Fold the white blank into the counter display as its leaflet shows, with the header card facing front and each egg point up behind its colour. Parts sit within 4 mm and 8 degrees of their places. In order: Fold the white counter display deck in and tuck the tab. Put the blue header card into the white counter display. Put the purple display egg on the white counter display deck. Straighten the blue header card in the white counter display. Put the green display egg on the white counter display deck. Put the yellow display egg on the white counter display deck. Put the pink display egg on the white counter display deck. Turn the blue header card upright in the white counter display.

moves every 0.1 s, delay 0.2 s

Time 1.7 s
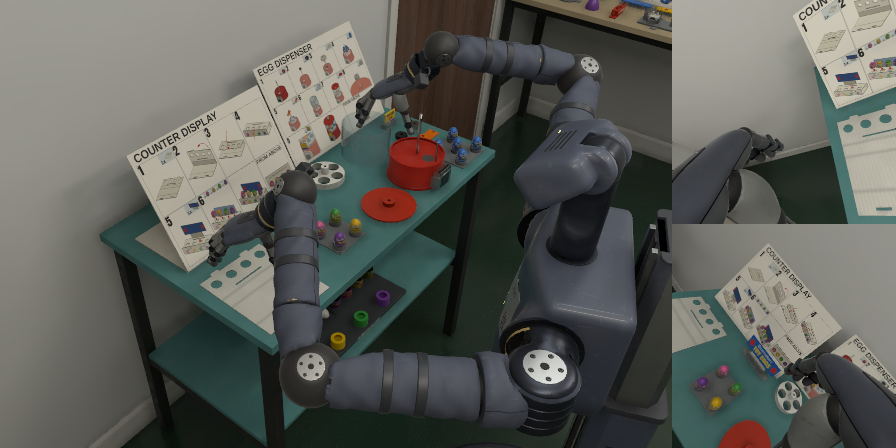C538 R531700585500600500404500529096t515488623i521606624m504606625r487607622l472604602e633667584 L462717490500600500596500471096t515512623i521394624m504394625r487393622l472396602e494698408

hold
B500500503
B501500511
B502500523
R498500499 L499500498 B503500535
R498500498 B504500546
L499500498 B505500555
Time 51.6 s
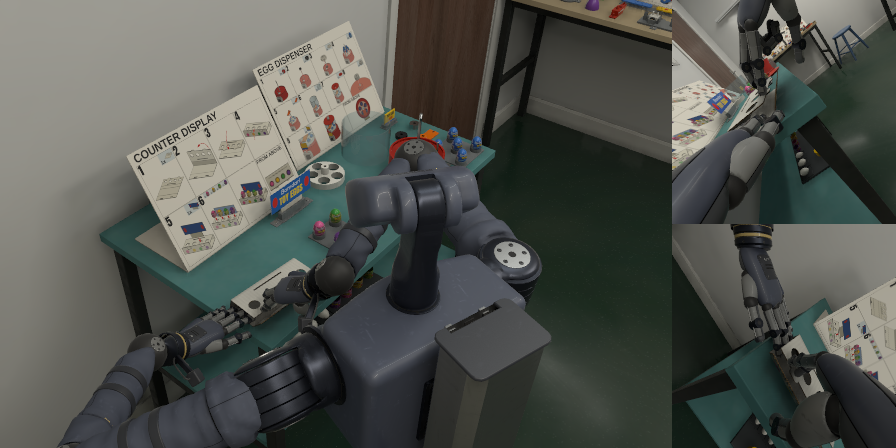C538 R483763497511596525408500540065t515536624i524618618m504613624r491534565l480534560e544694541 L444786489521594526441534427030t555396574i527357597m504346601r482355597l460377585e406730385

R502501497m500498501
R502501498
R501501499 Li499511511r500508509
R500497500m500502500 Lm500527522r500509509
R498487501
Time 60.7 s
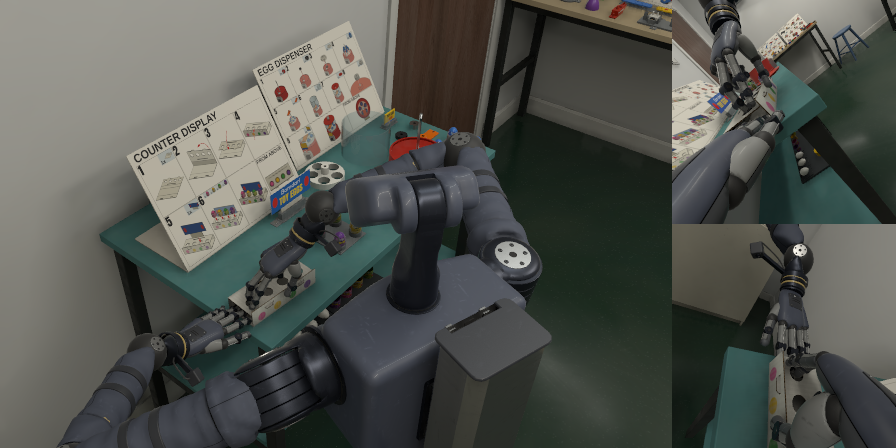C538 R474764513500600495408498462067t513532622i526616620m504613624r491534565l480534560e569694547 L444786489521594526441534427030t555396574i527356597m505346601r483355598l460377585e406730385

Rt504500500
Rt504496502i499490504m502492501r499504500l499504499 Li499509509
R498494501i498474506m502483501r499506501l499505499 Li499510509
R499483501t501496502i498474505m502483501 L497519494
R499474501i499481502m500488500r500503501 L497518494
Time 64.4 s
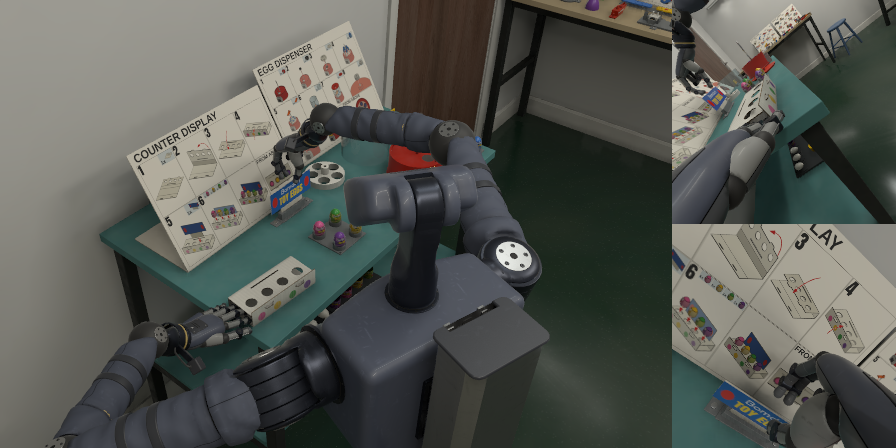C538 R475745599500600499422501562023t515528625i523567625m506566625r490540566l478539559e562686545 L444783489519596519440527425027t555396574i527359600m504349604r483355598l460377585e405727387

R501511501500500499500 Li500501500
R501518501t500506500i500496500m500495500
R500517501t500506500i500496500m500495500 Li501498497m501509508
R499513500t500505500i500496500m500495500 Li501496495m501508507
R499509500t500505500i500495500m500495500 Li501496494m501507507
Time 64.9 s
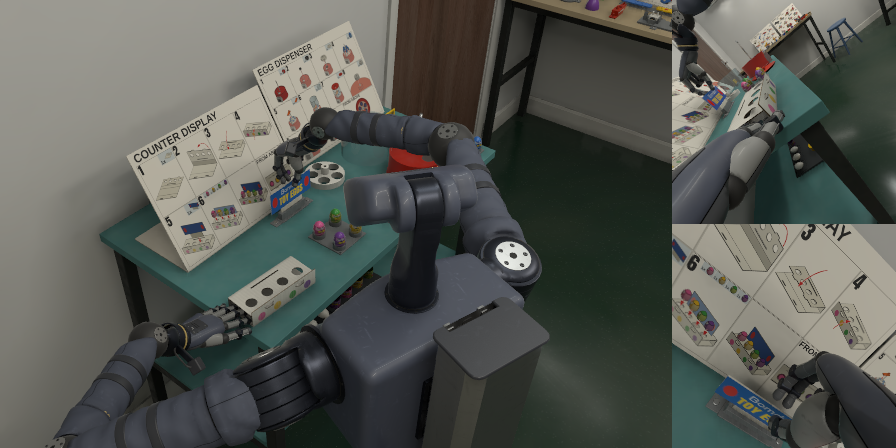C538 R475751599501600499422502562012t515534625i524562625m506561625r490540566l478539559e562689545 L444783489519596519440527424027t555396574i526360601m504349604r483355598l460377585e405727387

R500505500t500505500i500495500m500495500 Li500497495
Rt500505500i500495500m500495500 Li500497495m501508508
R500501500i500495500m500495500 Li500497495m501508508
Rt500502499i500495500m500500499 Li500500498
Rt500507497i500498499m500497498 Li500501500m501507507
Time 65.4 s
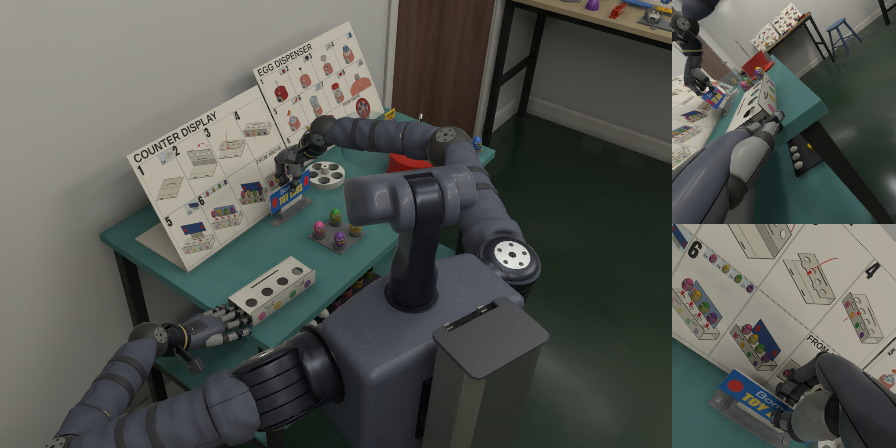C538 R475754599501600499422501562000t515540625i524556625m506555626r490540566l478539559e562690545 L444783489518596519440526424029t555396574i526358599m504348603r483355598l460377585e405727387

R500501500t501515494i499496497m499494496r500501498l501500498
R500499500t502523491i498492496m499490495r500500497 Li500498497
R500494501t503523491i497491496m499489495r500500497l501500497
R499489501t503521491r500500497 Li501497496m501506506
R500483500i498490496m499488494r500500497l501500498 Li501497496
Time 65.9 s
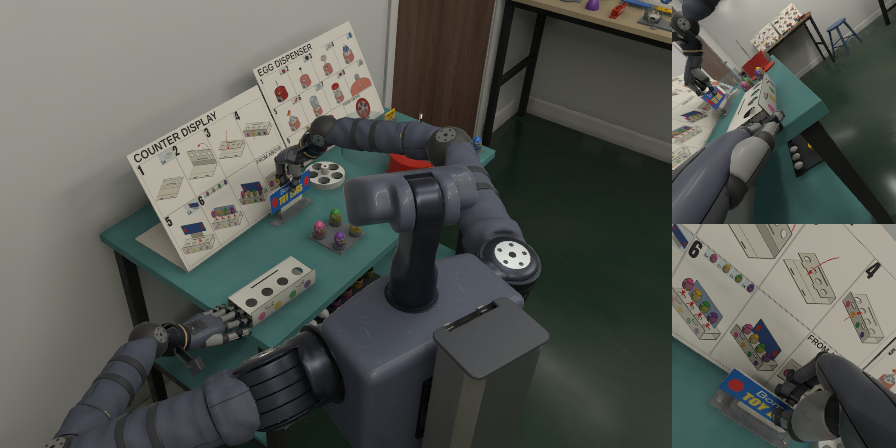C538 R475754599501600499422502562000t515542624i524554625m506554625r490540564l479539558e562690545 L444783489519596519440526424028t555396574i526359600m504348603r483355598l460377585e405727387

R499478496r500500497l501500498 Li501497495m501506506
R498476484502501500500i498490496r500500497l500500498e508478497 Lm501506506
R497479470504501501500e513469495 Li501497495
R496485457505501502500t502521491r500501497l500500498 Li500497495m501506506
R495490450505502502500
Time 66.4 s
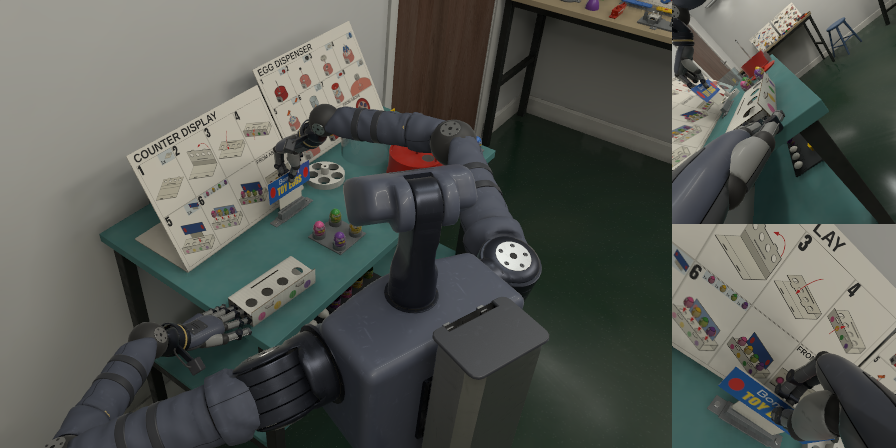C538 R474743594501600502422500563000t515542624i524554625m507554625r490540560l479539554e565680544 L444783489518596519440526424029t555396574i527357598m505347602r483355598l460377585e405727387

R495494447505502501500 Li500498497
R494497446505502501500r499501499l500501499 Li500499498
R494499446505502501500e495481491 Lm501506507
R494500447504502502500e491483491 Li500499499
R494501447504502502500r500501499l500501499 Li500499498
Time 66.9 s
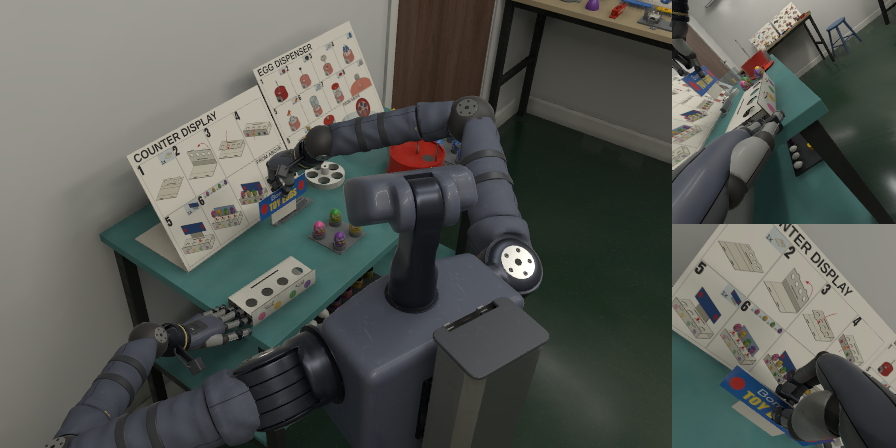C538 R472739570498599511424491564000t515542624i523554625m507553625r490541557l479540552e569669540 L444783489518597519440526424029t555396574i527357598m505347602r483355597l460377585e405727387

R494503447505502501500
R493504446505502501500 Li500497496
R493505448505502501500e469492489 Li500499498
R493507453505502501500e467494488 Li500499498
R494508461504502501500 Li500500499
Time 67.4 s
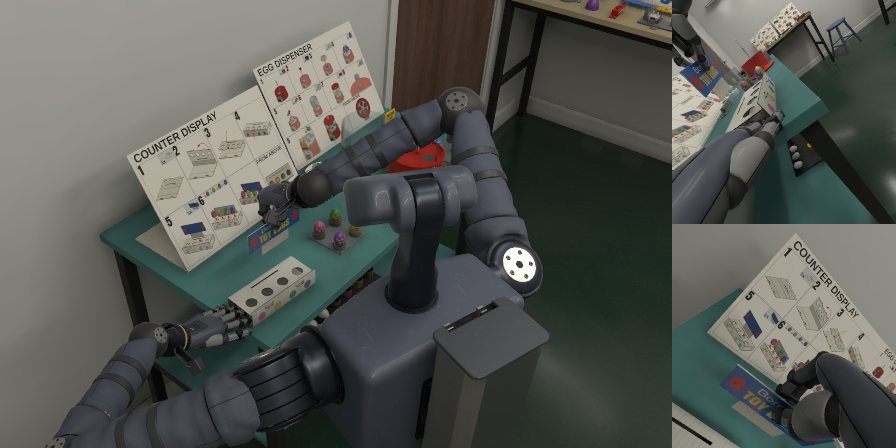C538 R469739538495597522427481566000t515542624i523554625m507553625r490542556l478541551e556661535 L444783489518596519440526424029t555396574i526357598m504347602r483355597l460377585e405727387

R495509472504501501500e475509495 Li501499498
R496508481503501501500e482514501 Li501498497
R498505491502501501500e491510502 Lm500506506
Li501498496
Li500498496
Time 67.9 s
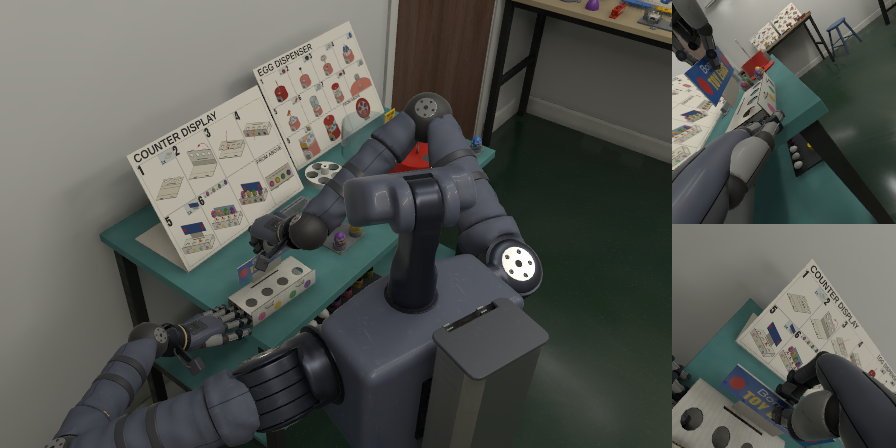C538 R466743522494595529429475566000t515542624i523554625m507553625r490542556l478541551e545664532 L444783489518596519440526424029t555396574i527358599m505347602r483355598l460377585e405727387

Li500498496
Li500498495
Li501498495
R500500501 Li501499497
Li500500501m501506506
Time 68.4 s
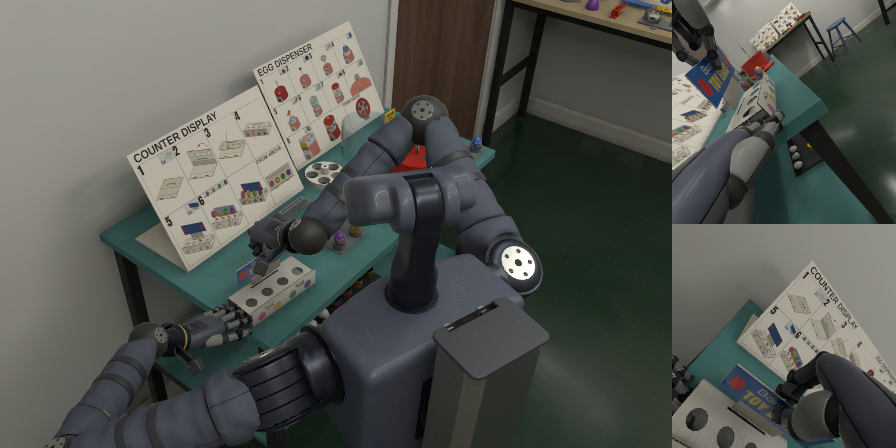C538 R466743522493595530430474566000t515542624i523554625m507553625r490542556l478541551e545665532 L444783489518596519440526424030t555396574i526356597m504347602r483355597l460377585e405727387

R501500501
hold
hold
hold
R500504499503497500500e500509505 Lm501506507r499500500
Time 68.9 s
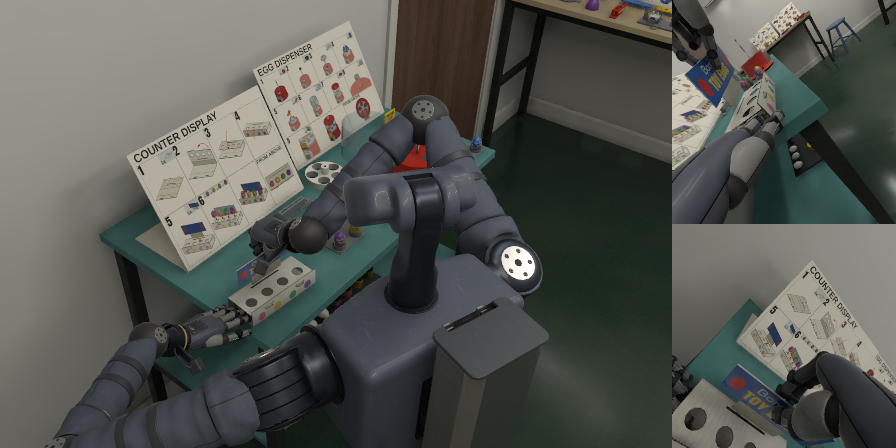C538 R466743522493595530430474566000t515542624i523554625m507553625r490542556l478541551e545665532 L444783489518597519440526424030t555396574i527356596m504347602r483355597l460377585e405727387

R501507498505494501500e501517509
R501507499504496501500e501513507
R500505501e499507503
R499505500e499508503
R499505500e500510504
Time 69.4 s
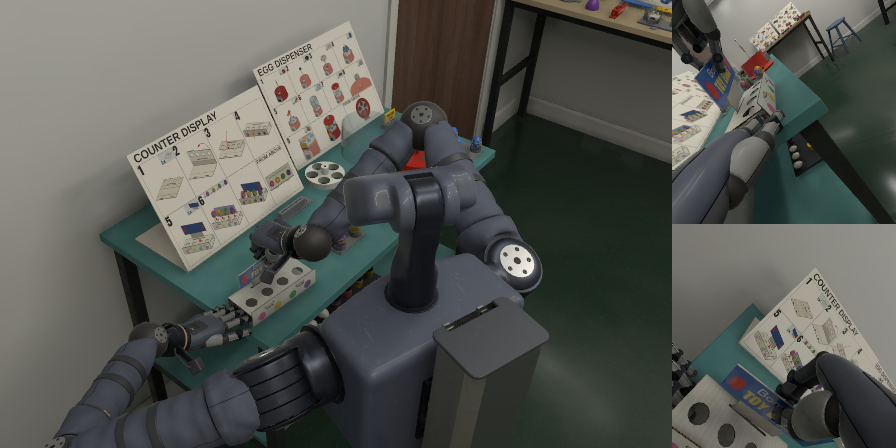C538 R466745522491593535426470561000t515542624i523554625m507553625r490542556l478541551e545669535 L444783489518597519440526424030t555396574i527356597m504346602r482355597l460377585e405727387

hold
R500501501
hold
Rt502520492r500501500l500501500
R499500501 Lm501507507
R496501503496500497500 L500502499498500501500
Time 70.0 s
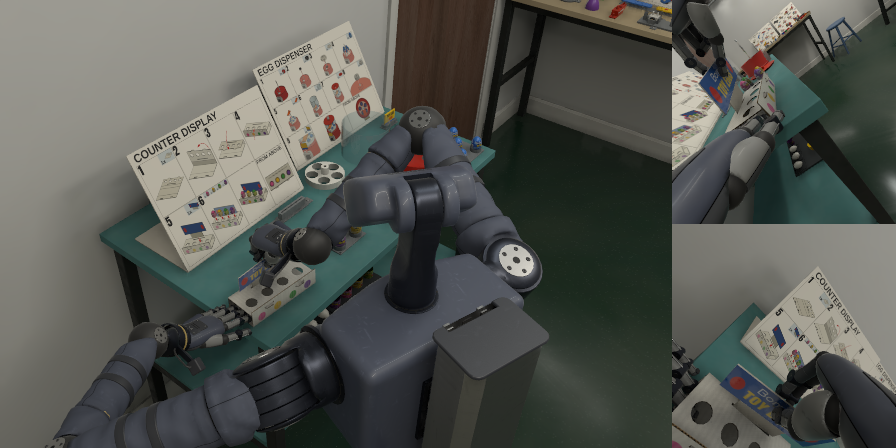C538 R466747522491593535427470561000t515542624i523554625m507553625r490542556l478541551e545673536 L444783488518597519440526424030t555396574i527356597m504346602r482355597l460377585e405727387

R493502505491499495500 L500502499499500501500
R494503509487499495500 L501502500500500501500
R497504512484499497500 L501502500501500501500
R500507512485499500500 L501502500502499501500m501505505
R503510510489499502500 L501502500503499501500
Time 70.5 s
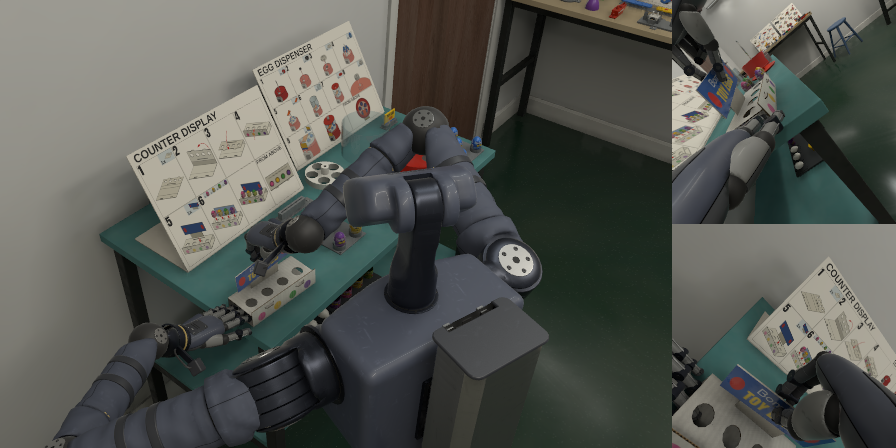C538 R464748524497598521424484563000t515542624i523554625m507553625r490543556l478542551e550675539 L444783489518596520440527425029t555396574i527356597m504348603r482355597l460377585e405727386

R503510505494499502500 L501501500503499501500
R502509501499500502500e503504502 L501500500503499501500
R501508500 L501499501503500501500m500503503
R500506500 L500499500m500501501
L495499495501500500500m500499499
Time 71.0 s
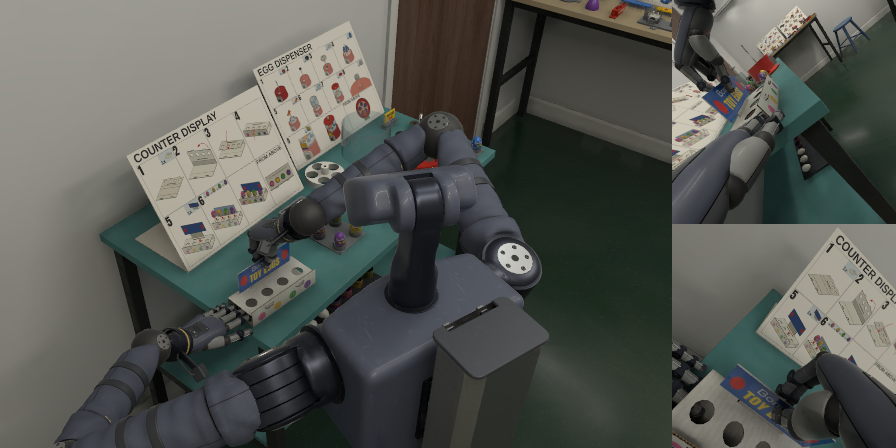C538 R465753527495600507424491564000t515542624i523554625m507553625r490543556l478542551e555679541 L444783489517595527442531425028t555396574i527356597m505350606r482355597l460377585e405727384

L489499489
L482497481499500500500m500497497
L479495478497500500500m500497497
L486497485m499497497
L495499495
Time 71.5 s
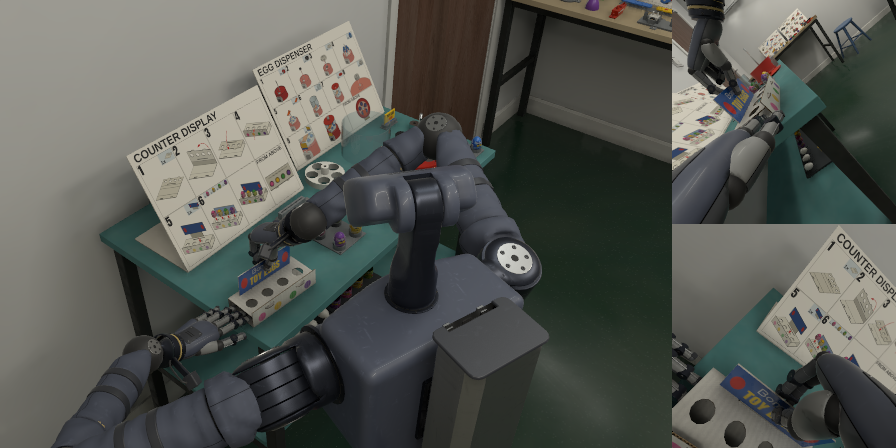C538 R465754527494600508424490564000t515542624i523554625m507553625r490543556l478542551e554679542 L440782485517595528441532426028t555396574i527356597m505350605r482355597l460377585e406724379

hold
hold
R500501500t501515494i499493497m499491496 L496497495499501501500
Rt500505498i500497499m500497499 L492493489498502502500
Rt500499500i500501500m500501500 L489488485497502502500
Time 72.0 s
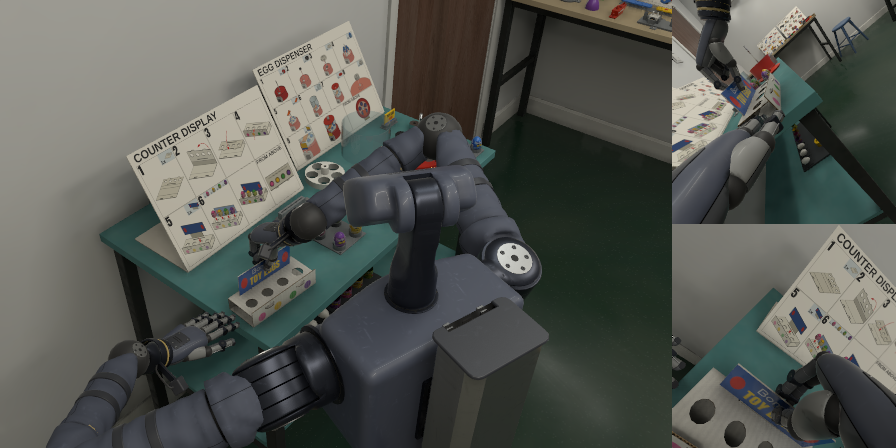C538 R465754527494600508424490564000t515542624i523554625m507553625r490543556l478542551e554679542 L436782481517595526441531425030t555396574i527356597m504347602r482355597l460377585e406722376

Rt500498500i500502500m500502500 L487485483496502502500
R500496500t500497500i500504500m500504500 L487482482496502502500
R500490500t500496500i500504500m500504500 L488481482496502502500
R500482500t500487500i500512501m500511500r500499502l501498502 L489480482496502502500
R501478501501499500500t500483500i500516501m500515500r500498506l500499503 L490480482496502502500
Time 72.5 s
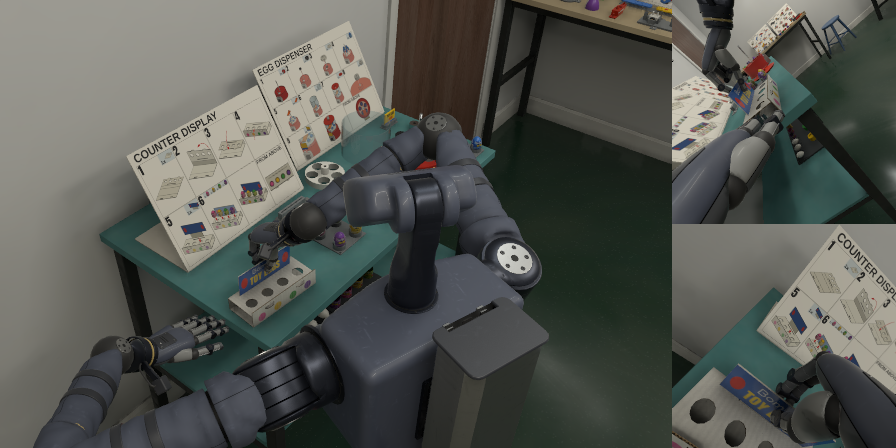C538 R465754527494600508424491564002t515539625i524557625m507556626r490543556l478542551e554679541 L430775473514597520438524426030t555396574i527356597m504347602r482355597l460377585e406713371

R507480504504495500500i500511500r500499504l500499504 L491482484496502502500
R515485508507490499500r500499503l500499503e522488501 L492484487496502502500
R521490512509486498500r500500502l501498504e529489502 L495488490497502502500
R524493515510484498500e532492501 L497492493497502502500
R525497516510484497500r500500502l501499503 L498496497
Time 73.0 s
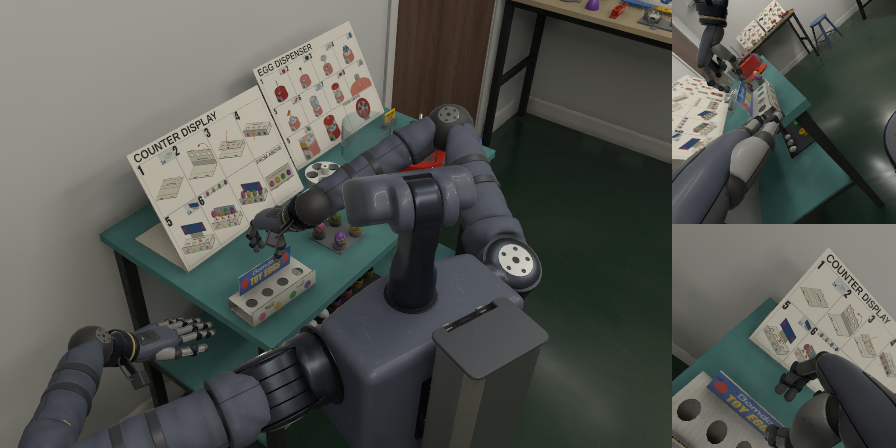C538 R468744529494599513419487558035t515522625i524572626m507572626r490541561l478540555e561673541 L425765463511599513434517427030t555396574i527356597m504347602r482355597l460377585e408704365

R524499517510484497500r500500502
R524501518510484498500r500500502 L500500500
R525503517510484498500r500500502
R525504517510484498500
R524504517510484498500r500499501
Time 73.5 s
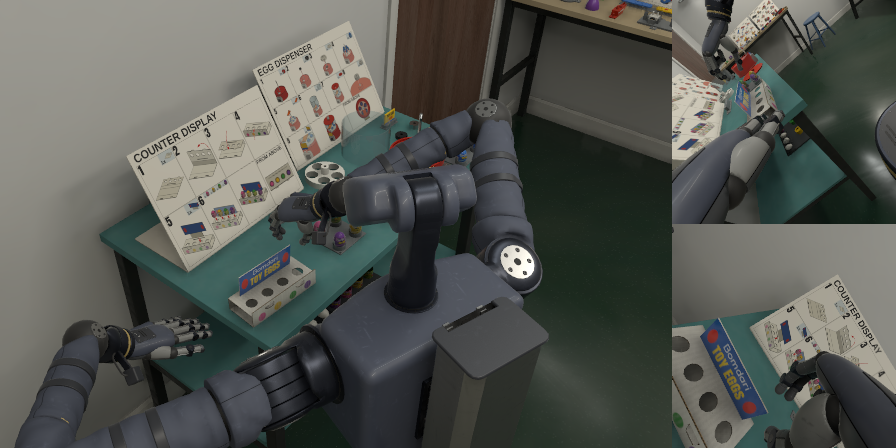C538 R481743538492595530405483528036t515521625i524572625m507572626r490541564l479538559e580672542 L423763461509599510432514428030t555396574i527356597m504347602r482355597l460377585e409703364

R524506517510484498500
R524507518511484498500e536516495
R524509518511484497500e535521495
R523511519510484497500e532521494
R522513518510484498500e527518493
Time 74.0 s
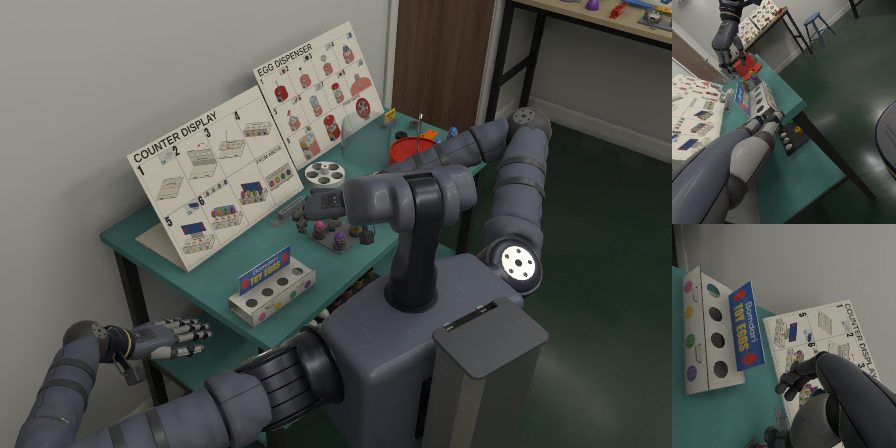C538 R495746549483587546402485491036t515521625i524572625m507572626r490540566l479538559e603679540 L424763461509599510432514428030t555396574i527356597m504347602r482355597l460377585e409703364

R521514517511484498500e524513492
R519517516511484498500e517508493
R516519515510485498500e508504496
R510519511509486498500e501498499
R506518508508488498500e494495502
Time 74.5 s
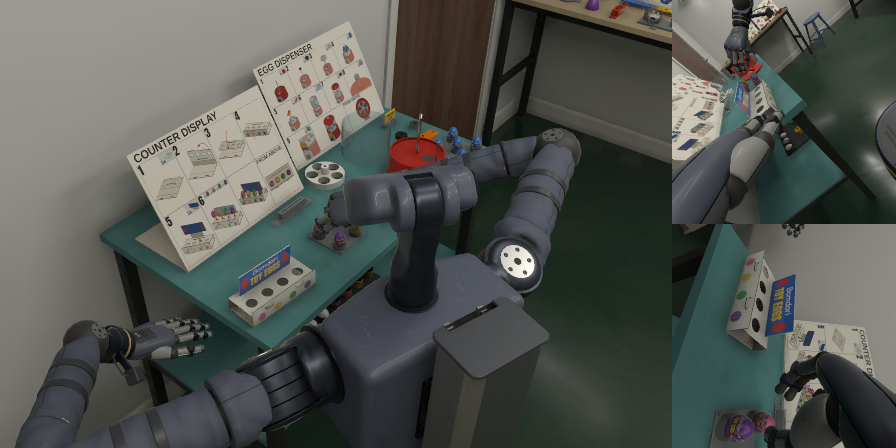C538 R505752558472579555407492463036t515521625i524572625m507572626r490540566l479538559e614685536 L424763461509599510432514428030t555396574i527356597m504347602r482355597l460377585e409703364

R501518505506492498500e495505504
R498519503e497517505
R499517502
R500511501
R500505500
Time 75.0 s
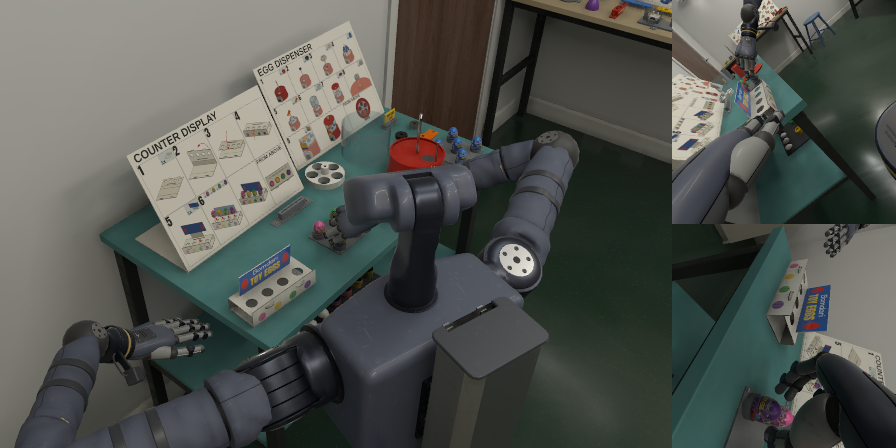C538 R507762562464573558415500447036t515521625i524572625m507572626r490540566l479538559e613688537 L424763461509599510432514428030t555396574i527356597m504347602r482355597l460377585e409703364

hold
R500500500
hold
Rt500505500i500496500m500495500
Rt500506500i500495500
Rt500506500i500495500m500494500
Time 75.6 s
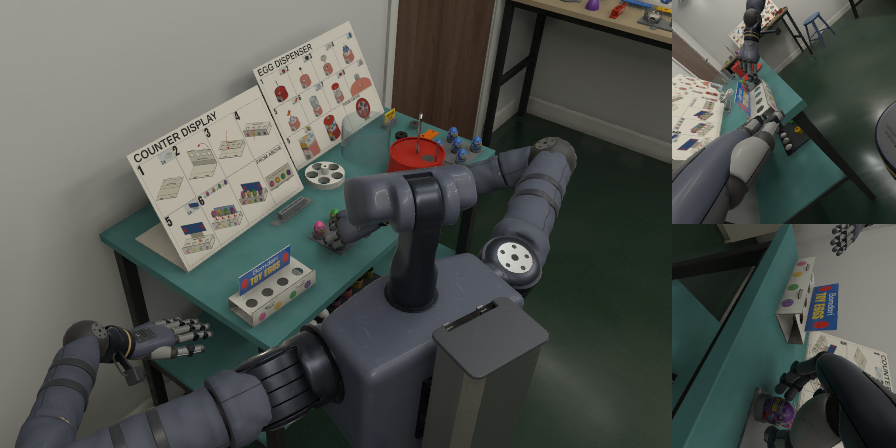C538 R507765563464573558415500447036t515521625i524572625m507572626r490540566l479538559e613691538 L424763461509599510432514428030t555396574i527356597m504347602r482355597l460377585e409703364

Rt500505500i500495500m500494500
Rt500501500i500499500m500494500
Rt501507498i500497499m499497498l500501500
Rt501514496i499495498m499495497r500500498l500501498
Rt502520494i499492498m499493496r500500497l501500497
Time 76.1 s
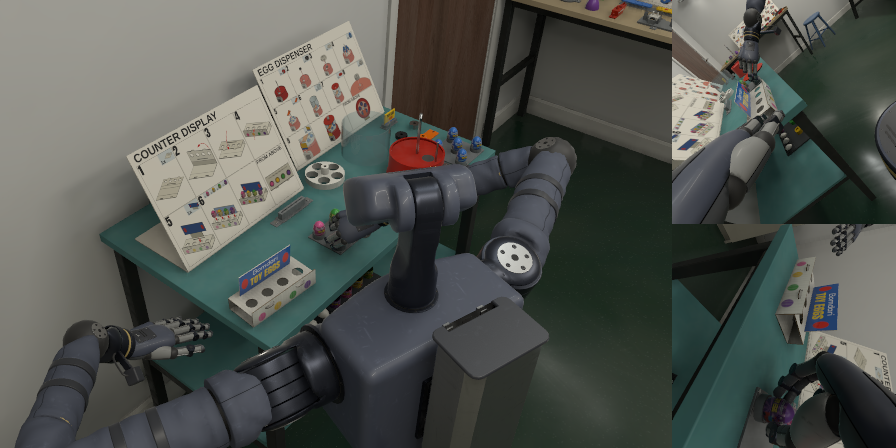C538 R507765563464573558415500447025t515526625i524567626m507566626r490540566l479538559e613691538 L424763461509599510432514428030t555396574i527356597m504347602r482355597l460377585e409703364

R500499500t501518495l501500497
R500495500i499491498m500492497r500500497l501500497
R500490499m500491497r500500497e502497498
R500482499l500500498e506498496
R500475497r500500497l500500498e511500494
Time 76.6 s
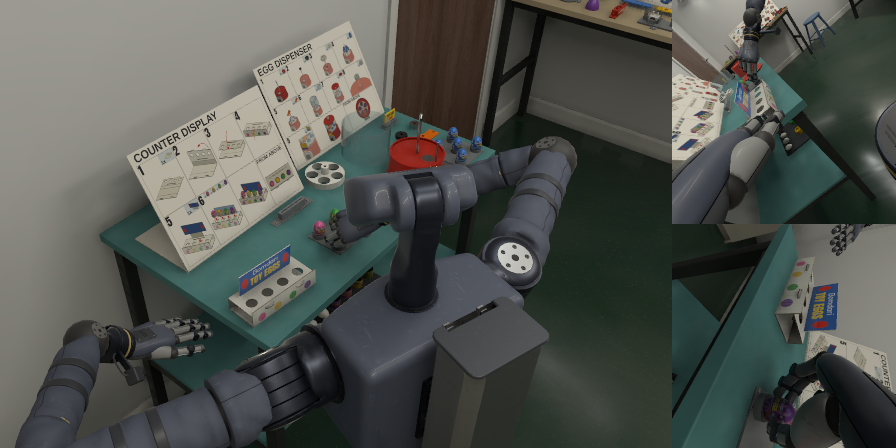C538 R507764563464573558415500447023t515528624i524566625m506566625r490540562l479539555e613690538 L424763461509599510432514428030t555396574i527356597m504347602r482355597l460377585e409703364

R498472491499502501500e512505494
R494473484499505501500e507507497
R486479476499506500500r499501498l500501499
R479486469499507501500
R475494465499507501500
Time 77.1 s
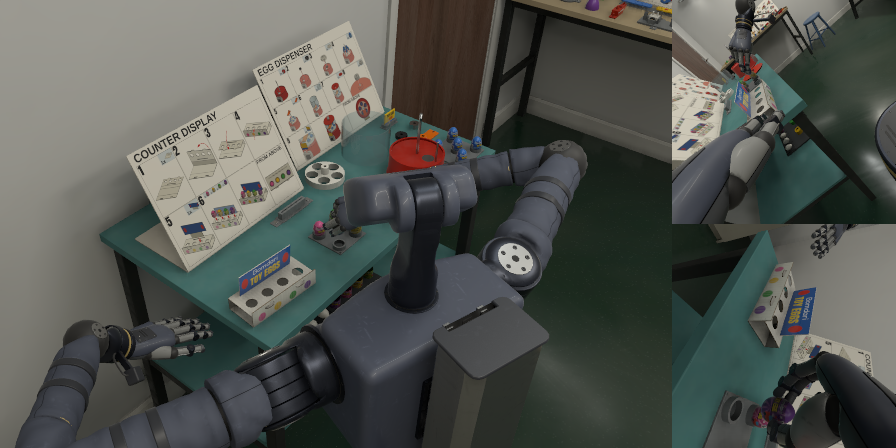C538 R506752559466573558414499450023t515528624i524566625m506566625r491540559l479539553e617691535 L424763461509599510432514428030t555396574i527356597m504347602r482355597l460377585e409703364

R473499465499507501500m500492497r500501499l500501499
R472505466499507502500
R472510469499507502500
R474514474499506501500r500501499l500501499e458514513
R478516481499506501500
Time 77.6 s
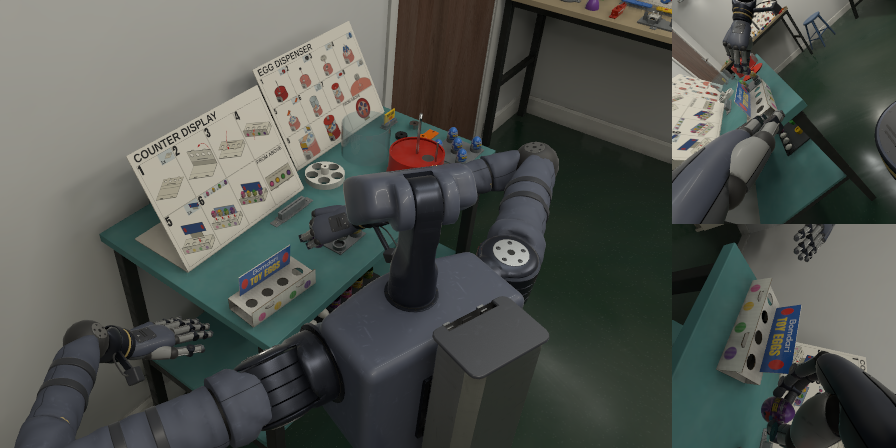C538 R491750539473574561407497463023t515528624i524566625m506566625r490541557l478541551e599699544 L424763461509599510432514428030t555396574i527356597m504347602r482355597l460377585e409702364

R484516490499506501500
R490513496499505501500
R496508499
hold
hold
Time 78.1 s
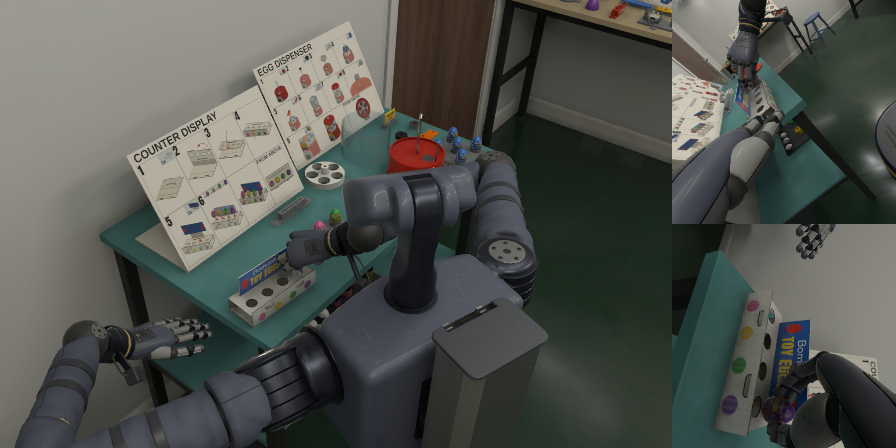C538 R483757532478575563404495472023t515528624i524566625m506566625r490542556l478542551e586705546 L424763461509599510432514428030t555396574i527356597m504347602r482355597l460377585e409703364

hold
hold
R501504501501500499500
R501508501502500499500
R500508501501500499500
R500505501
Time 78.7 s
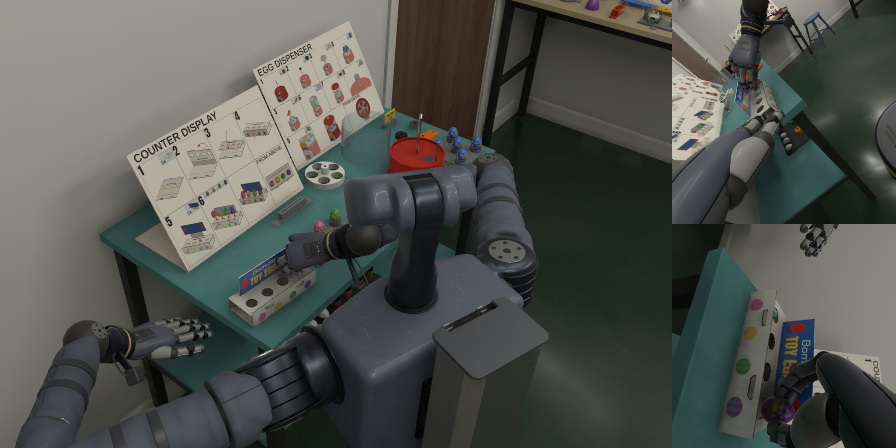C538 R483760533479574564404496473023t515528624i524566625m506566625r490542556l478542551e585707546 L424763461509599510432514428030t555396574i527356597m504347602r482355597l460377585e409703364

R500503500
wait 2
Rt501509498i499496499m500496499r500501500
Rt501500500i500500501m500499500r500500499
Rt500498500i500502500m500501500r500499500
R500501500t500497500i500503500m500503500r500499500
Rt500497500i500504500m500504500
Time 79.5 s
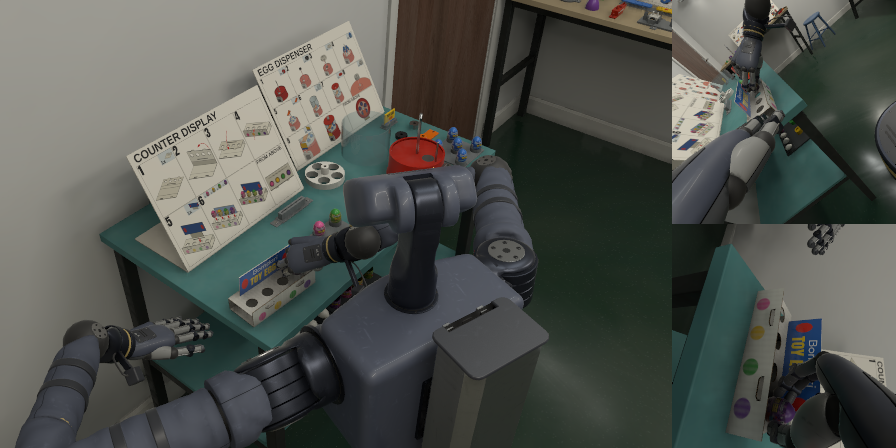C538 R482761533479574564404496473026t515526624i524567626m506567626r490542556l478542550e585708546 L424763461509599510432514428030t555396574i527356597m504347602r482355597l460377585e409703364

Rt500496500i500505500m500506500r500499502l500499501
Ri500505500m500504500r500499504l501498505
Ri500505500r500499507l500499504
Rt501499500i500504500l501498504
Rl500499504
